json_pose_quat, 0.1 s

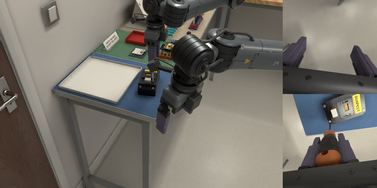R 445 -238 203, 1 0 -100, -57 -82 0, 35. L 500 145 250, 5 -14 -99, -89 -46 2, 94. Base. Camera 704 599 742, -18 -74 -64, -97 25 -1
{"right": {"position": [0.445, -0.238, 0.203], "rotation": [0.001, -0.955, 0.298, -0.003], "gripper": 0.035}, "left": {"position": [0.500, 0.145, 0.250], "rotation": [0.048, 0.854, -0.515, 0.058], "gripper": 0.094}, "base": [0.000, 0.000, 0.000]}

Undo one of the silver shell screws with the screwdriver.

{"right": {"position": [0.444, -0.239, 0.197], "rotation": [0.002, -0.945, 0.328, -0.002], "gripper": 0.000}, "left": {"position": [0.500, 0.146, 0.250]}}
